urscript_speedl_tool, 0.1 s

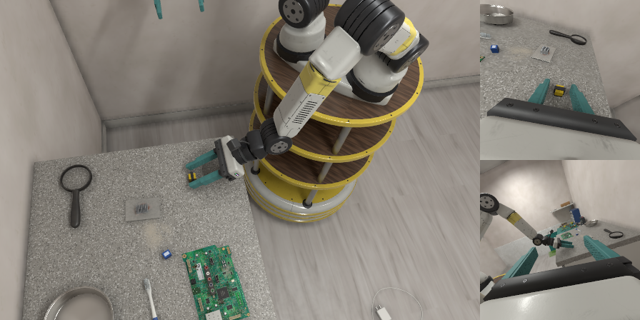R -127 712 918, 19 7 -98, -98 13 -18, 110. L -75 931 497, -83 53 -19, -22 0 98, 49. Camera 953, 5 86 51, 100 -6 0

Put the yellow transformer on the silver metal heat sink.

speedl(in_tool([0.000, 0.000, 0.000, 0.00, 0.00, 0.00]), a=5) # right
rq_move(0) # right
speedl(in_tool([-0.003, 0.001, 0.002, 0.00, 0.00, 0.00]), a=5) # left
rq_move(207) # left
